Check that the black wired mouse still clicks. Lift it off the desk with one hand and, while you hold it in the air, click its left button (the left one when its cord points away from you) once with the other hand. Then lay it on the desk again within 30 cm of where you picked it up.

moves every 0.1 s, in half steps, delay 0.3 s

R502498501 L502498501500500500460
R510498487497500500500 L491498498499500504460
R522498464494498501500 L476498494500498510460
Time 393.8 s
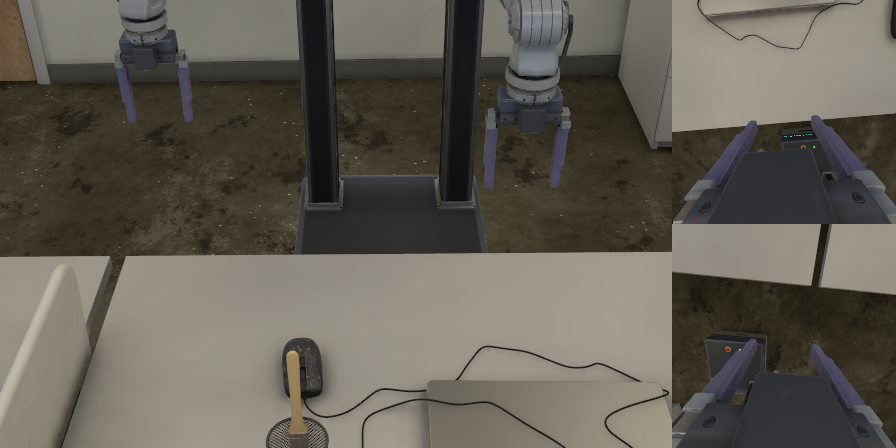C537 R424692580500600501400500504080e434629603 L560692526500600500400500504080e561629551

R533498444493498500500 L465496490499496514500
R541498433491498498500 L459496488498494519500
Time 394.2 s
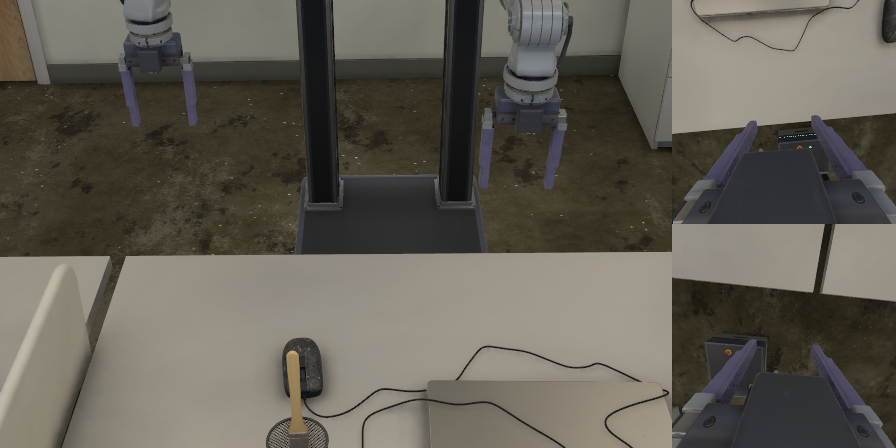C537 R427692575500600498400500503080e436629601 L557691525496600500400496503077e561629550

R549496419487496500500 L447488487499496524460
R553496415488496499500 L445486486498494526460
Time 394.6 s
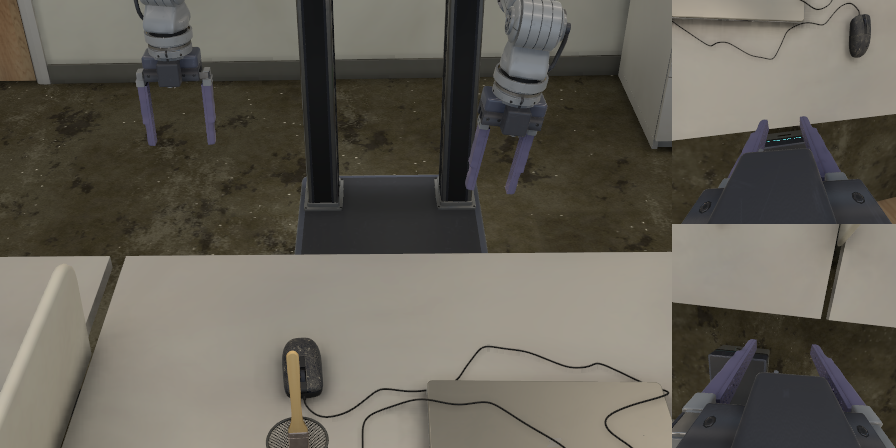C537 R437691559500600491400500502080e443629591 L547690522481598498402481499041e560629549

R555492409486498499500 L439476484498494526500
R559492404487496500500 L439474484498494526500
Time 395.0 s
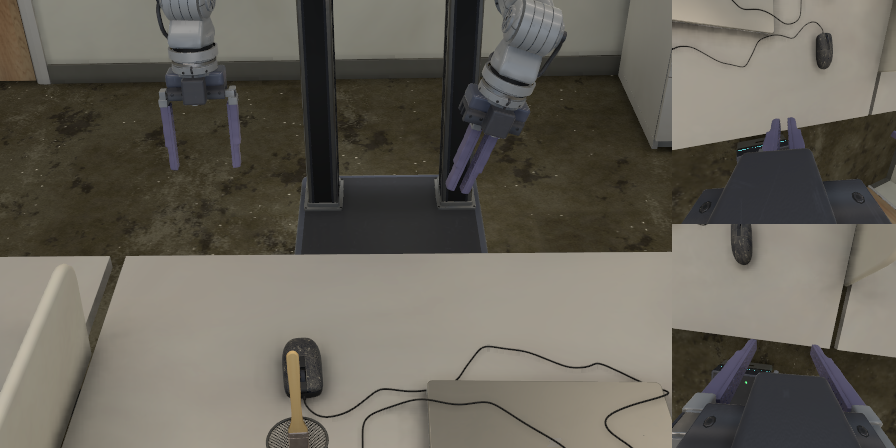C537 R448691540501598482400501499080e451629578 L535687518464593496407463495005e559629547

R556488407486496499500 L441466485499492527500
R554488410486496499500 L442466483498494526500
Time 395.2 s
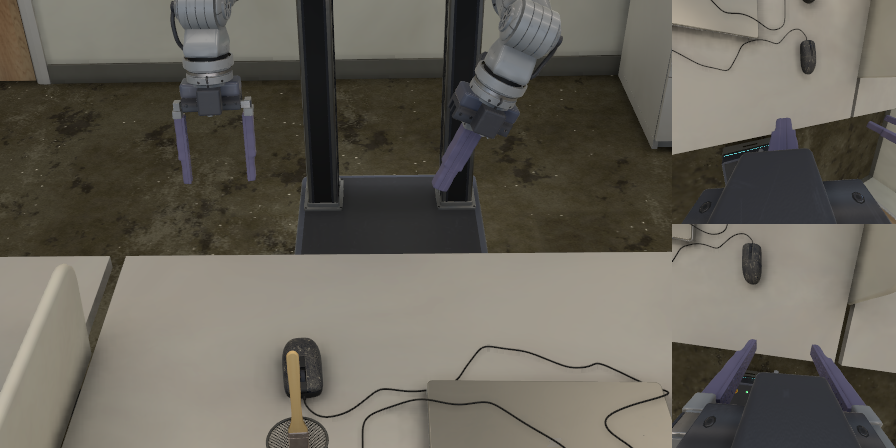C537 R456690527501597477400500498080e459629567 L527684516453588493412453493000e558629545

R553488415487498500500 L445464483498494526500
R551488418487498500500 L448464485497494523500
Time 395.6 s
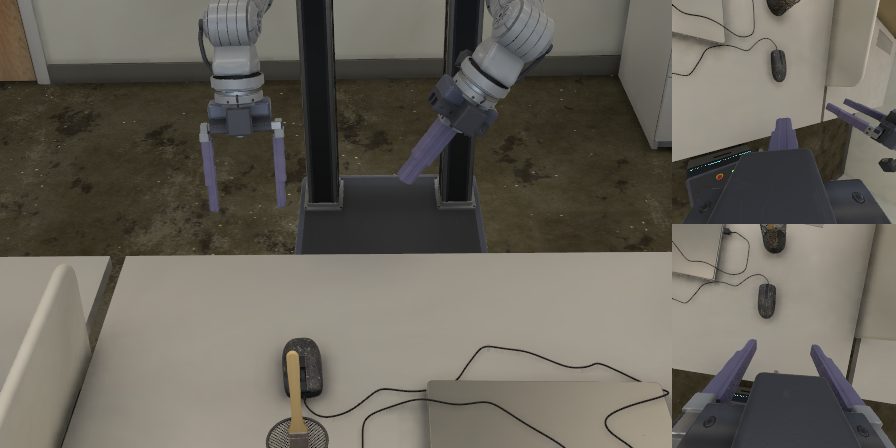C537 R466688510502595469400501495080e466629557 L516679512440579490421439490000e556629544

R540488435490498500500 L460466489498496519500
R535490441490498500500 L462470491498496516500
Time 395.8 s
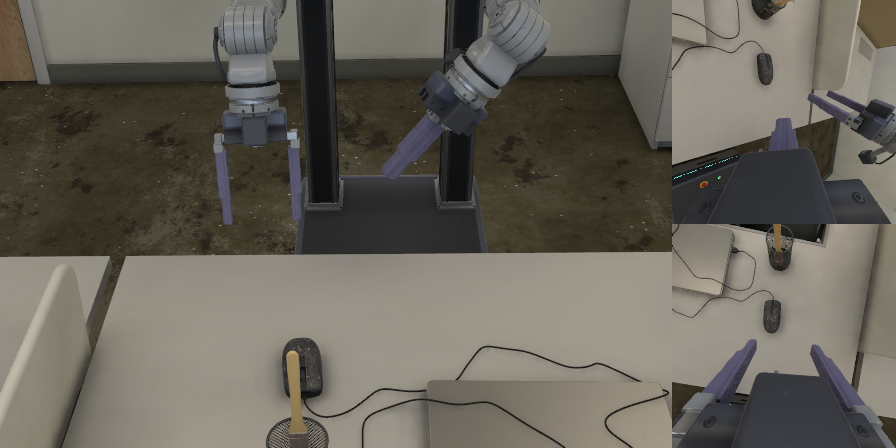C537 R471688501502594465400500494080e470629550 L511675511433574488427432489000e555629544

R526492460 L474476495499498512500
R513494483
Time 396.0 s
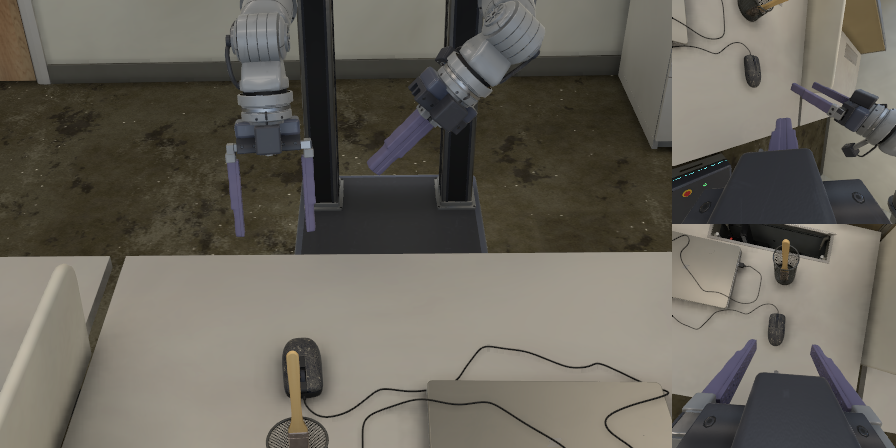C537 R477687492503592461400500493080e476629542 L505671509427567486434426488000e553629543

L499492502
L500496503500500500500
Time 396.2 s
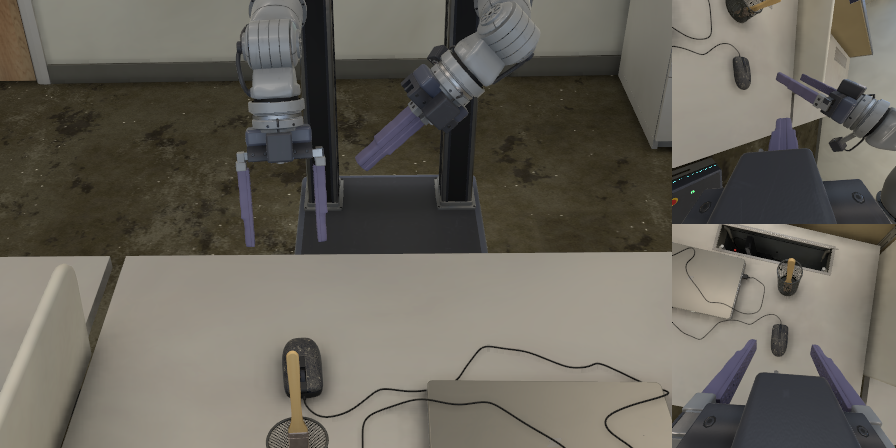C537 R480686488503591459400500492080e477629540 L502669508425564485437423488000e552629543

hold
hold
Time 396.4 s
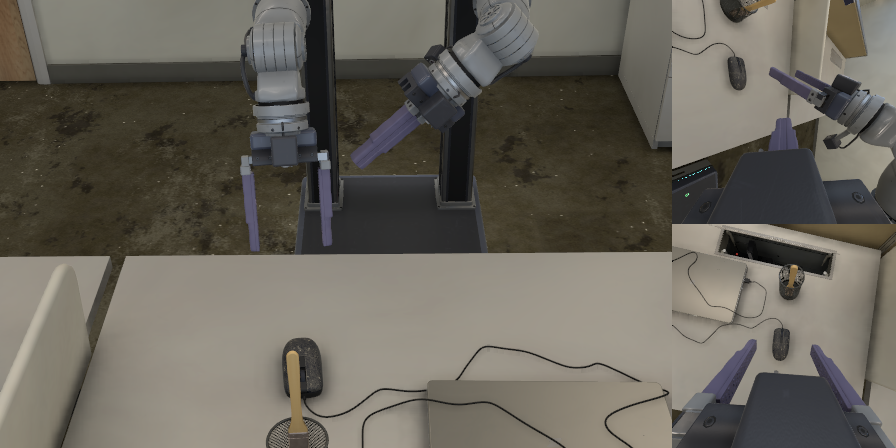C537 R481686486503591458400500492080e479629538 L502669508424563485438422488000e551629543

L500496503
L499496504
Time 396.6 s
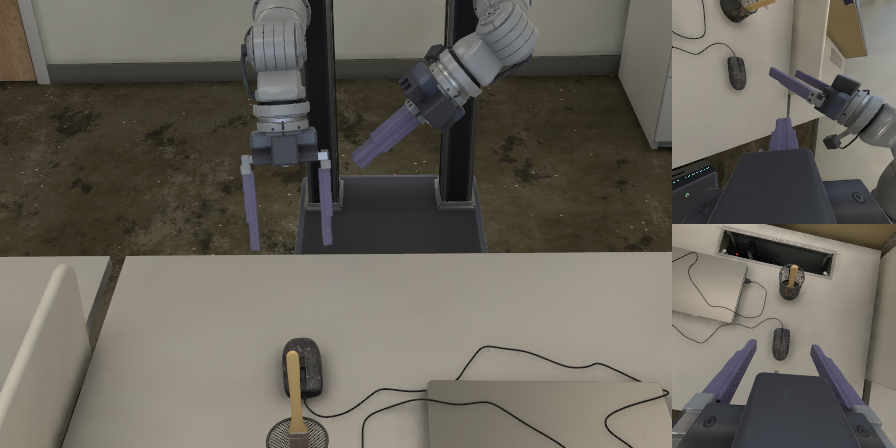C537 R481686486503591458400500492080e479629538 L502669508424563485438422487000e552629543

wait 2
L500496503
hold
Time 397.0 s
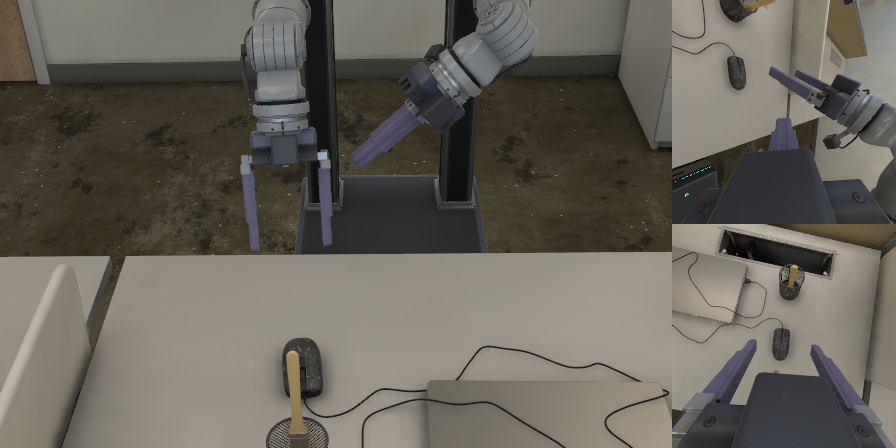C537 R480686486503591458400500492080e479629538 L502669508424563485438422488000e552629543

hold
R499502502 L502502501
R499512502e500516500 L502514501e500516503
R500528503e500530500 L500528503e500530503
R500540503e500540500 L500538503e499540502
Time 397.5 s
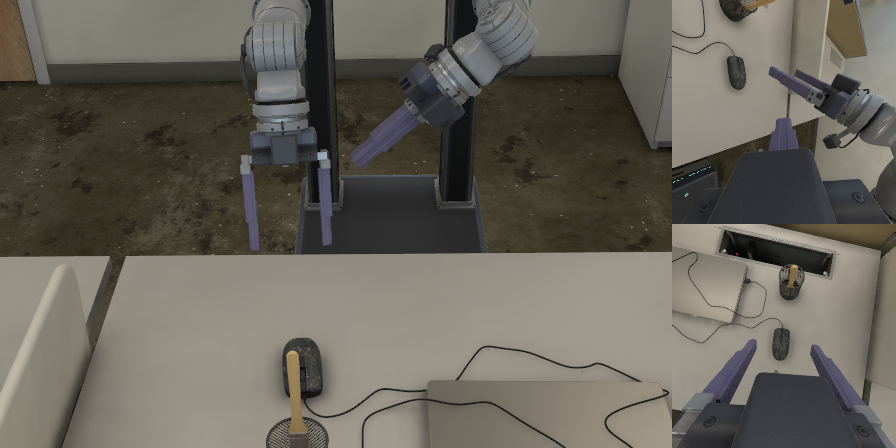C537 R480686486503591458400500492080e479629538 L501669508424563485438422488000e551629543

R502550501e501546496 L499548502e496546502
R500554500e500546493 L499554502e494546501
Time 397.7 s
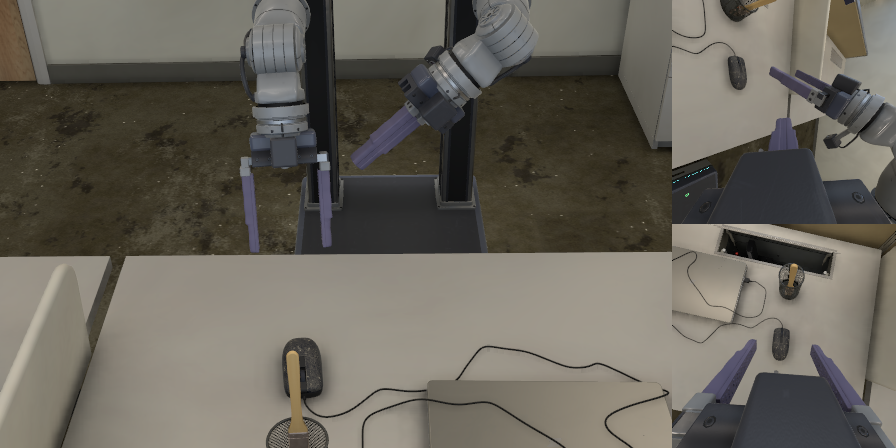C537 R480687486503591458400500492080e479630538 L502670508424563485438422488000e551630543

R500554503e499546494 L500552503e494546501
R500554503e500546497 L500552503e499546502
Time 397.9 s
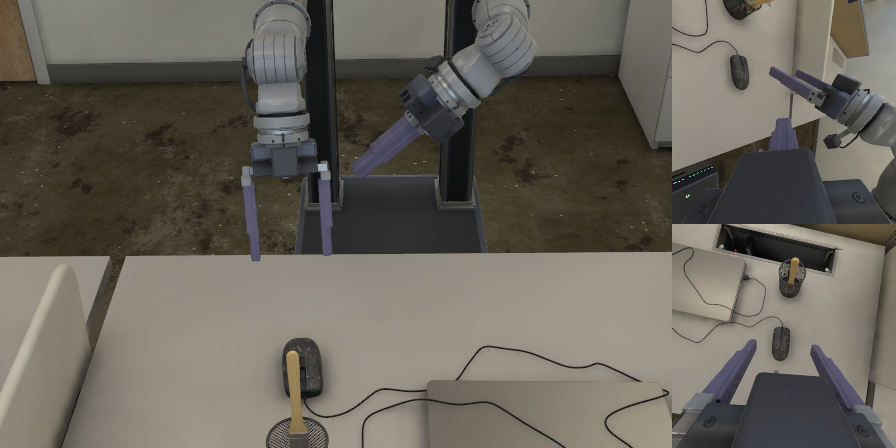C537 R480693486503591458400500492080e479637538 L502675508424563485438422487000e551637543

R500550503e500546500 L502548501e499546502
R500552503e501544498 L500548503e499544502
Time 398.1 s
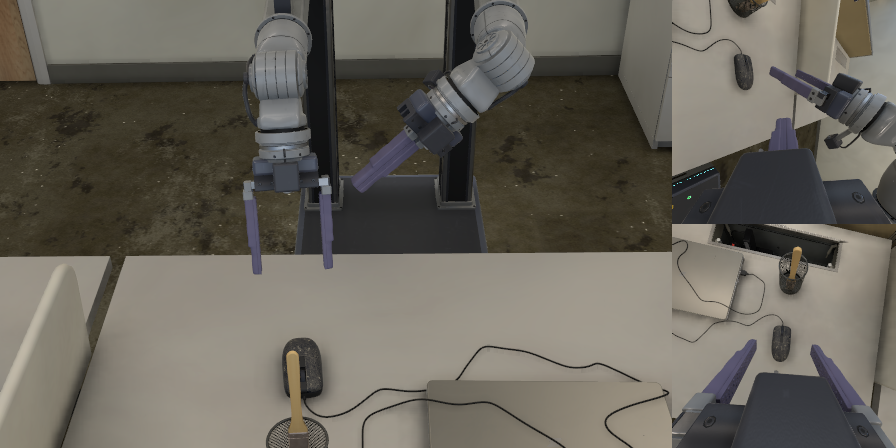C537 R480697486503591459400500492080e479639537 L501680508425564485437423487000e551639543

R500550503e500546500 L500548503e500546503
R500552500e500546497 L500548503e499546502
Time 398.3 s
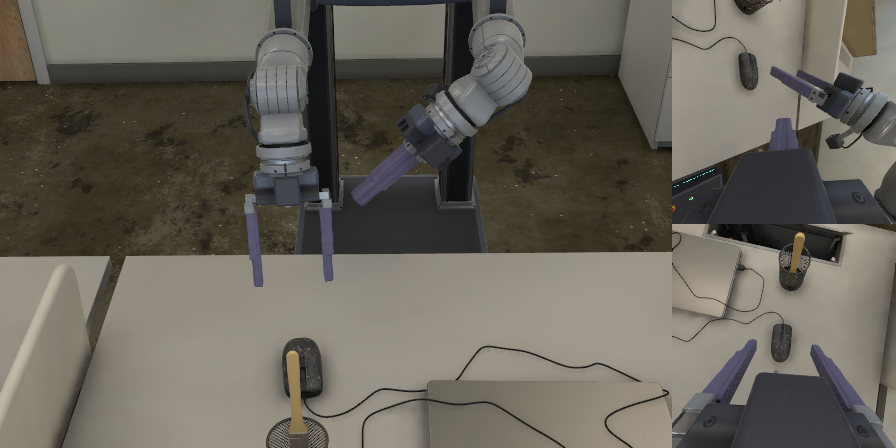C537 R480703486503592460400500492080e479647537 L502686508425564485437424487000e551647543

R500552500e500544497 L500548500e499544502
R500550503e500546500 L500548500e500546500
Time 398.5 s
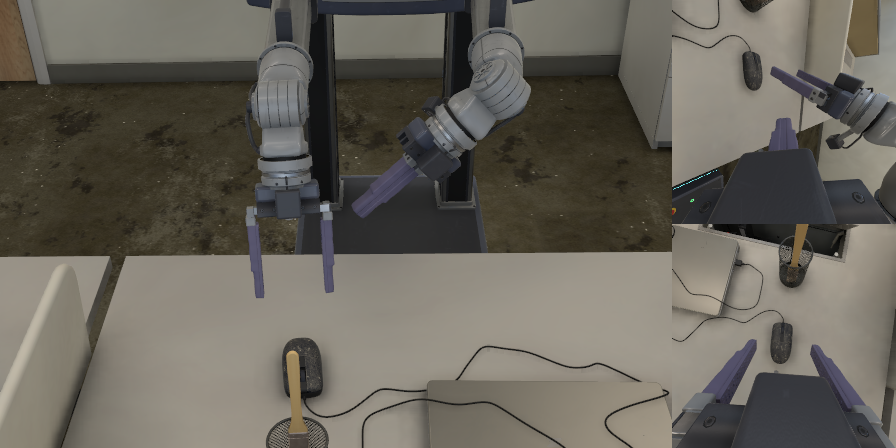C537 R480708487503591460400500492080e479652537 L502691509425564485437423487000e551652543

R500550503e499546502 L500546503e499546502
R500550503e500546500 L500548503e500546503
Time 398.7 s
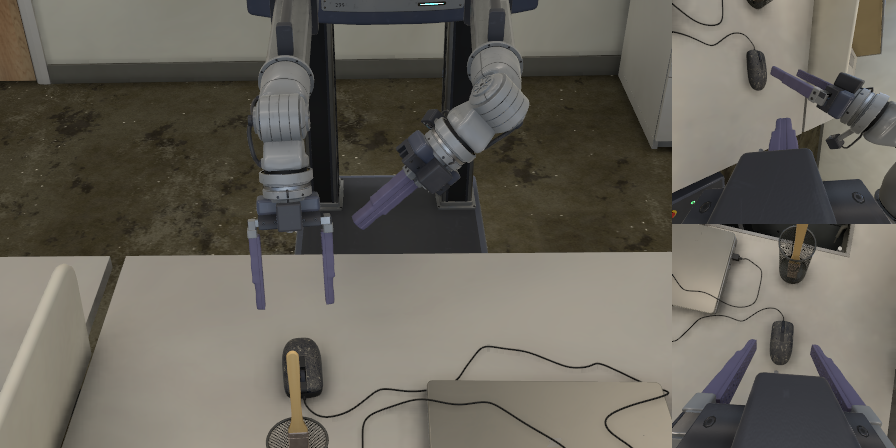C537 R480712486503591460400500492080e479654537 L502695509425564485437423487000e551654543

R499548502e500546500 L500546503e500546503
R499540502e500546507 L500536500e503546502
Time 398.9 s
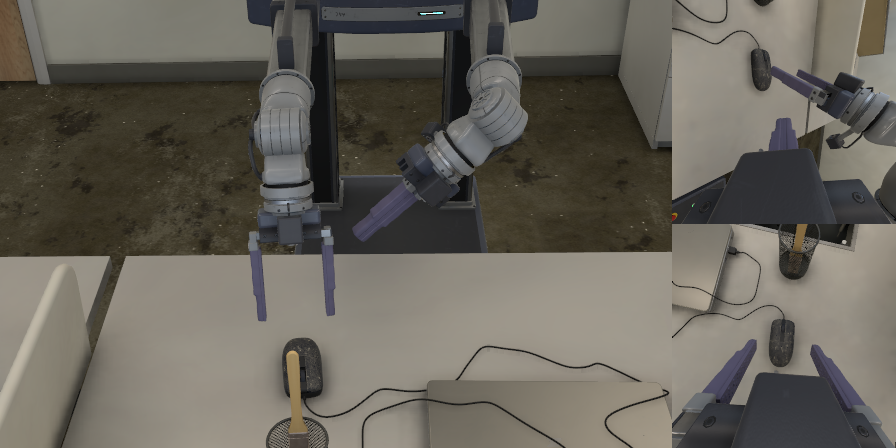C537 R480717486503591460400500492080e479659537 L502700508425564485437423487000e551659543

R500526503e500534507 L500522503e505534504
R502510501e500514503 L500508503e503514502
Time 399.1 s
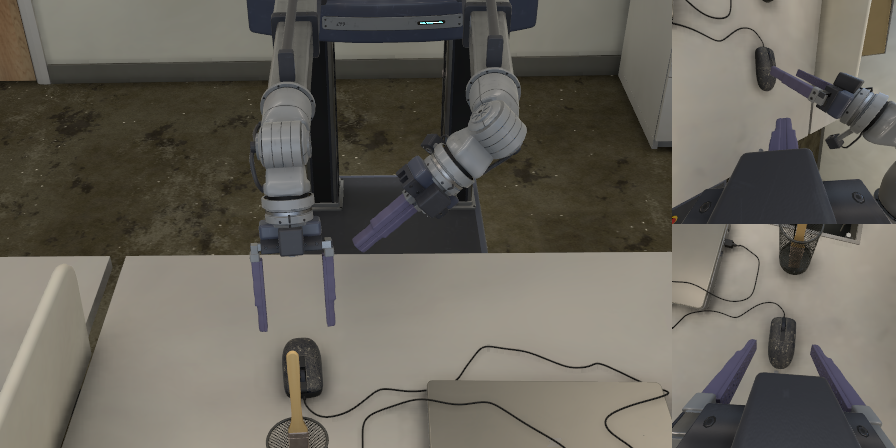C537 R480723486503591459400500492080e479667537 L502706508425564485437423487000e551667543

L500498503
hold
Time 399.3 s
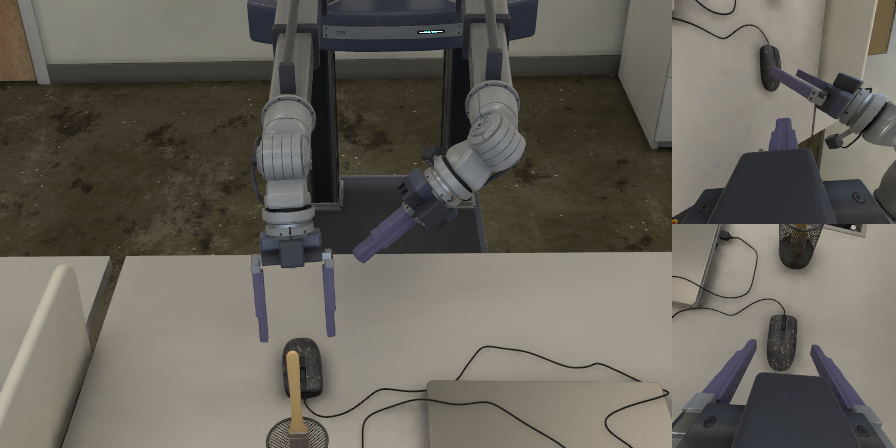C537 R480727486503591459400500492080e479669538 L501709508424563485438423487000e551669543

hold
hold
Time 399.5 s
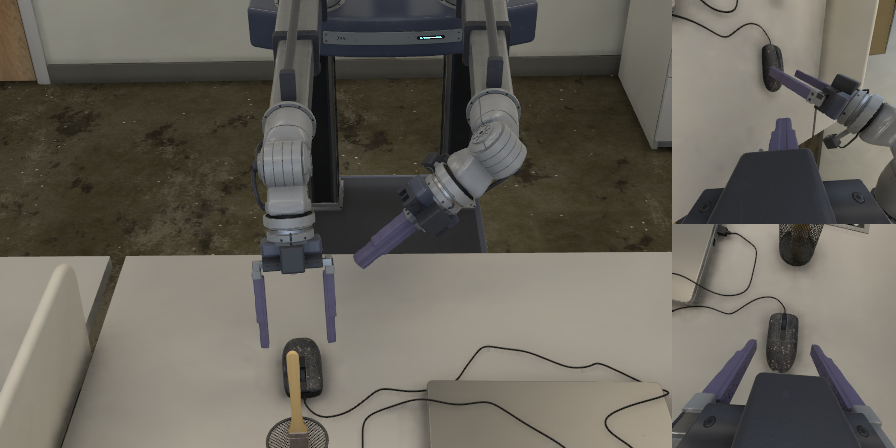C537 R480728486503591458400500492080e479671538 L502711508424563485438422488000e551671543

R500500503 L500500503
R500514503e499518502 L500514503e500518503
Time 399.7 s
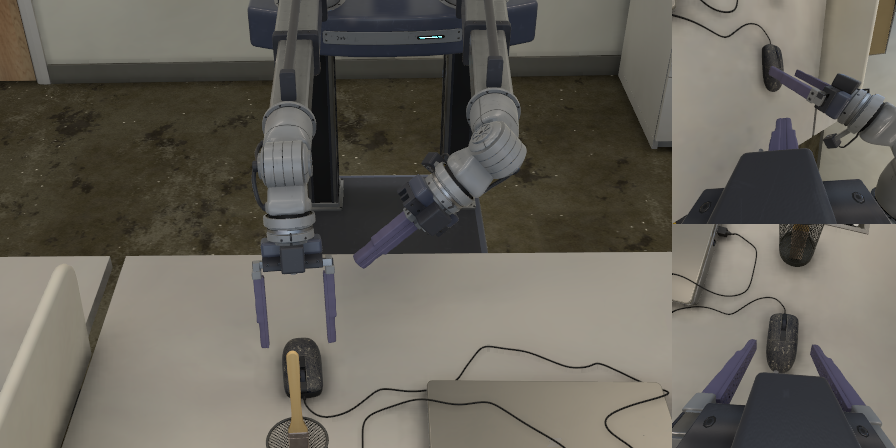C537 R480728486503591458400500492080e479671538 L502711508424563485438422488000e551671543

R499530502e499534502 L500530500e499534502
R500542500e498542499 L500542500e499542502
R500542500e500546500 L499542502e500546503
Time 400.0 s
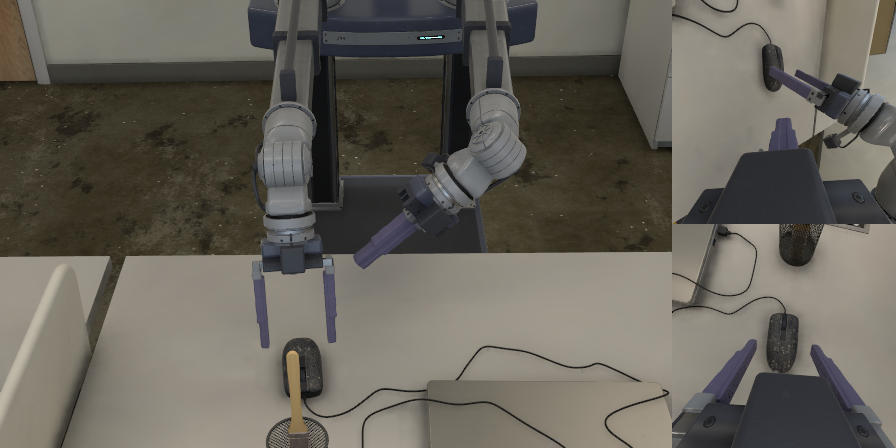C537 R480730487503591458400500492080e479672538 L502712509424563485438422488000e551672543

R500532503e500536503 L500532503e500536503
R500514503e500518503 L500514503e500518503
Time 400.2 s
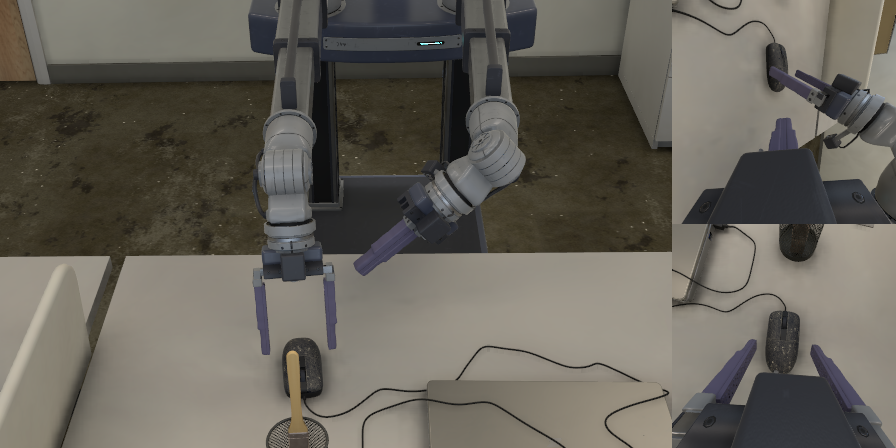C537 R480733486503591458400500492080e479675538 L502716508424563485438422487000e551675543

hold
hold
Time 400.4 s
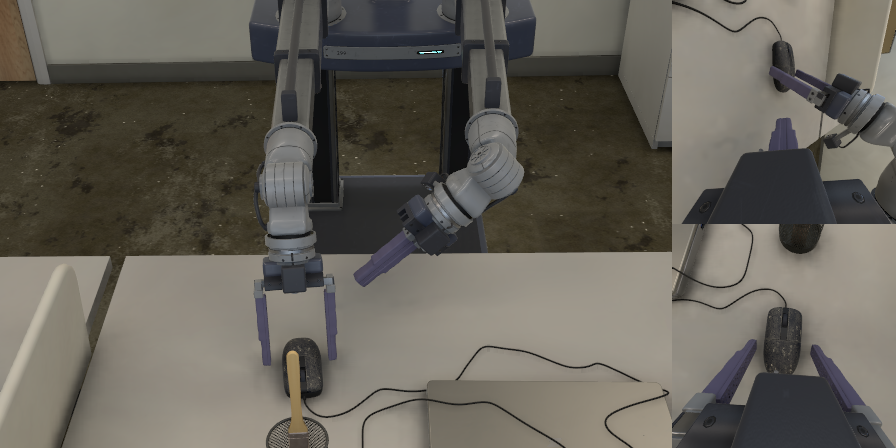C537 R480738486503591458400500492080e479681538 L501721508424563485438422487000e551681543

hold
hold
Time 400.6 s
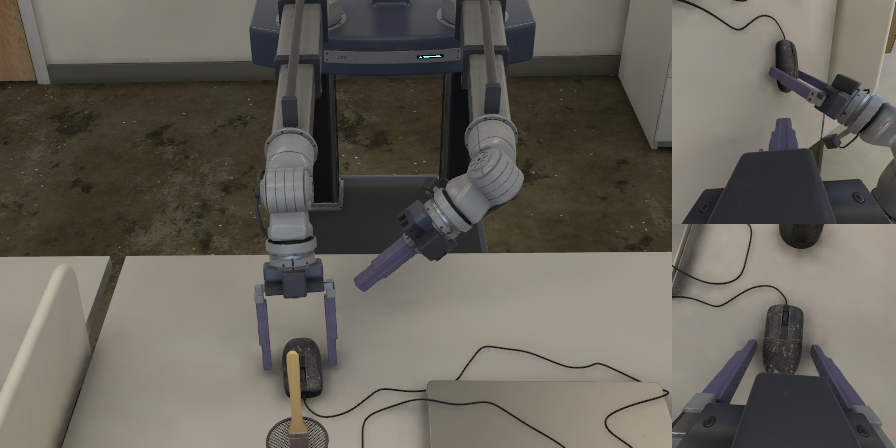C537 R480739486503591458400500492080e479682538 L502722509424563485438422488000e551682543

R499496502500500500462
hold
hold
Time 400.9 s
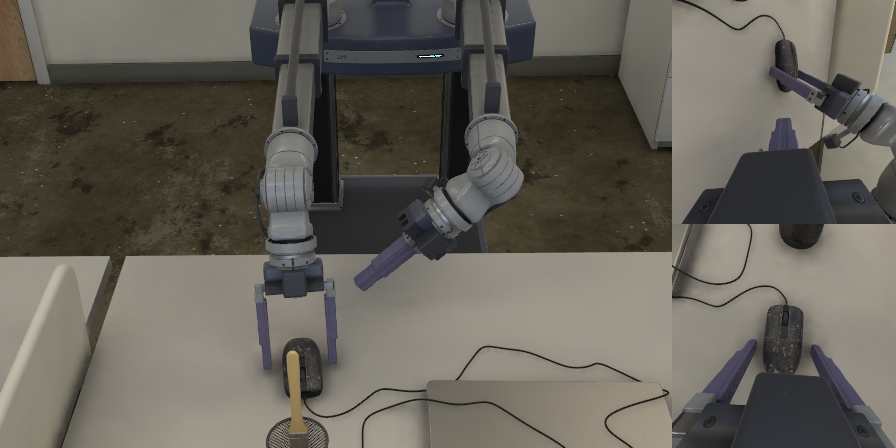C537 R480739486503591458400500492080e479682538 L502721509424563485438422487000e551682543

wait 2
R502496501
hold
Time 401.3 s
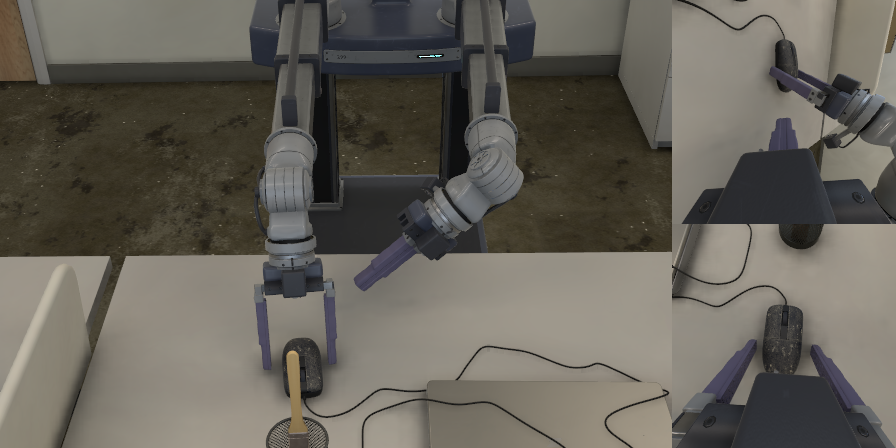C537 R480739486503591458400500492076e478682538 L502721509424563485438422487000e551682543

hold
hold
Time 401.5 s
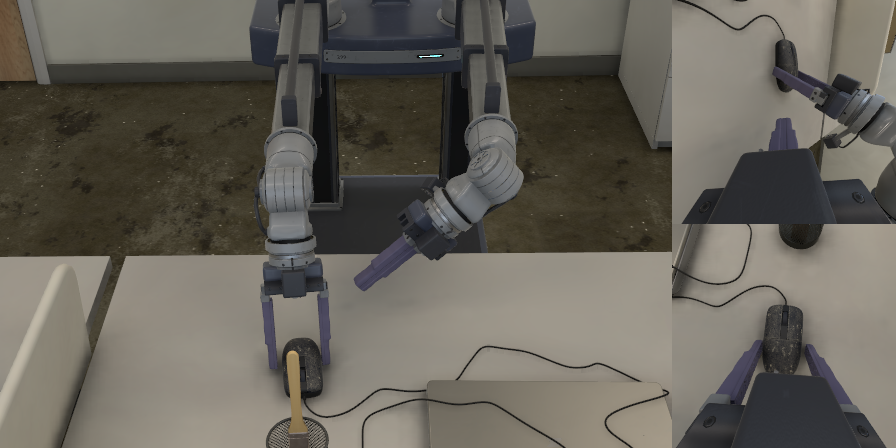C537 R480739486503591458400500492056e478682538 L502721509424563485438422487000e551682543

hold
hold
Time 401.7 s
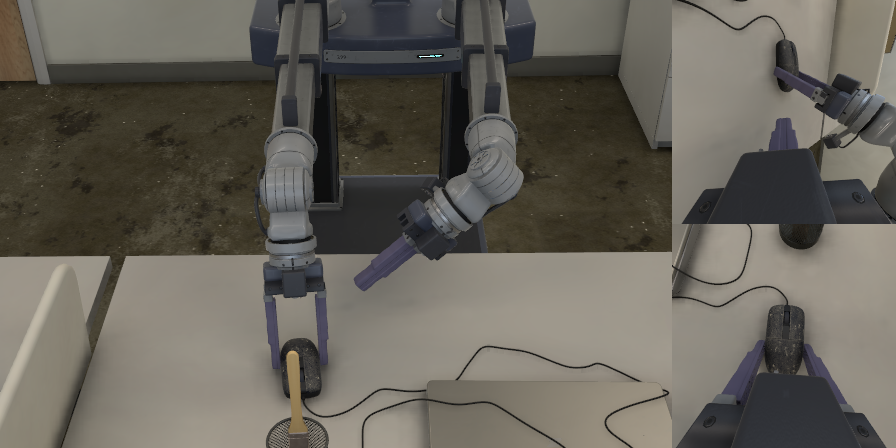C537 R480739486503591458400500492054e479682538 L502721509424563485438422487000e551682543

hold
R499488502e500492500 L500488500e502492501
R499474502e500478500 L500474500e502478501
R500456503e500464503 L500456503e502464501
R500444503e500456507 L500444503e505456504
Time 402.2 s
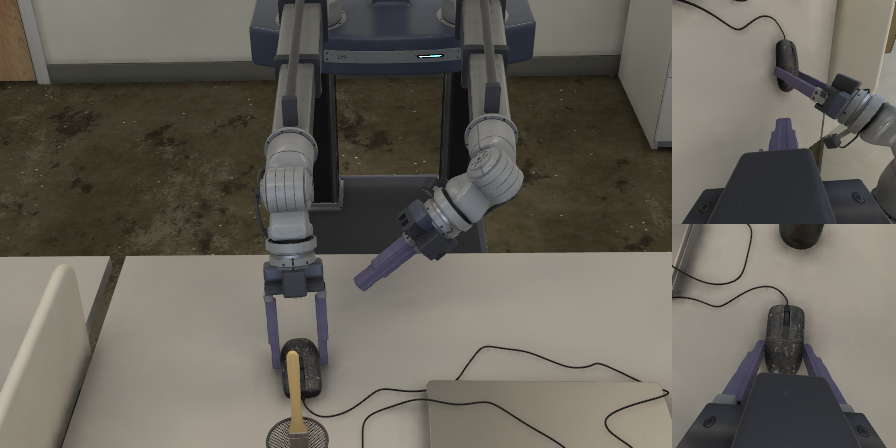C537 R480738486503591458400500492054e479681538 L502721508424563485438422487000e551681543

R502436501e500452510 L500436503e505452504
R500438500500500500500e500454507 L500440503e505454504
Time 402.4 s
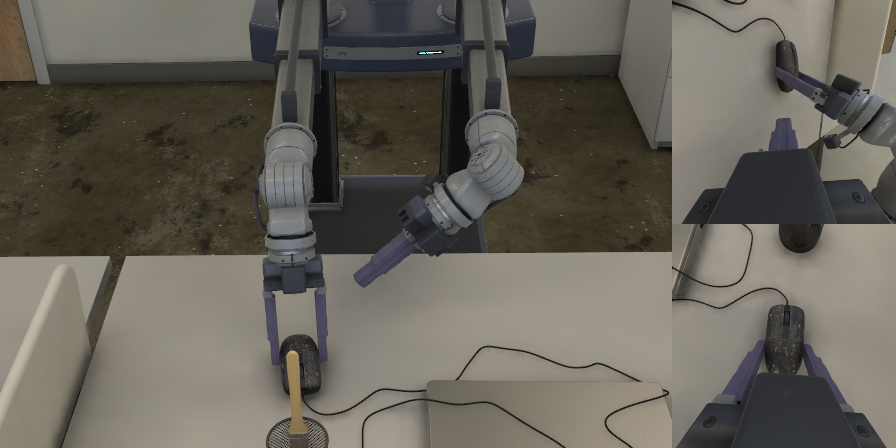C537 R480735486503591458400500492054e479677538 L502717508424563485438422488000e551677543

R500440503e500454507 L500442503e503454502
R500444503e500454500 L500448500e499454502
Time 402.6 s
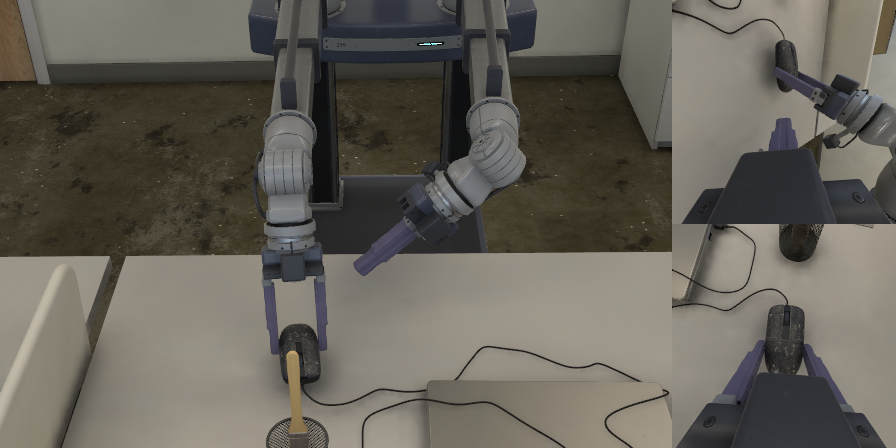C537 R480730486503590457400500492054e479675538 L502713508423562485439422488000e552675543

R500456503e500456493 L500460500e496456499
L499478502
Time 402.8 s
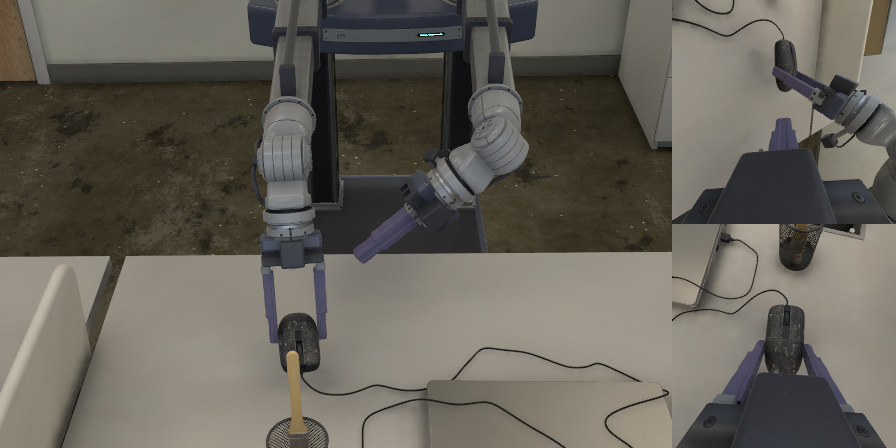C537 R480725486503590456400500492054e479670539 L502707509423562485440421488000e552670543

hold
hold
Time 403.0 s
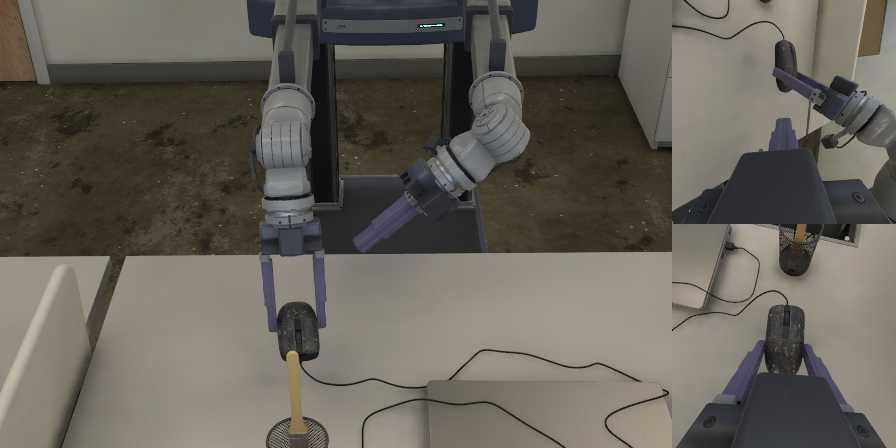C537 R480719486503590457400500492054e479662539 L502702508423563485439422488000e552662543

hold
hold
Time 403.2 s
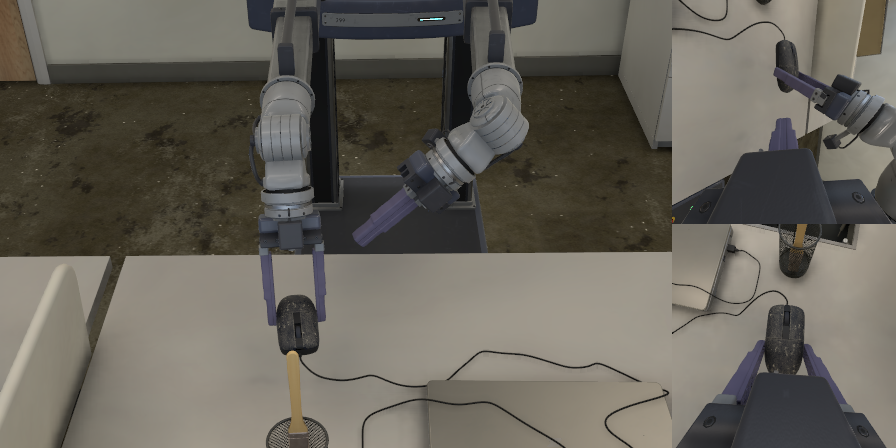C537 R480719487503591458400500492054e479661538 L501701508424563485438422487000e551661543

R501496521 L490500500498508499500
R501496544 L480504497498518496500
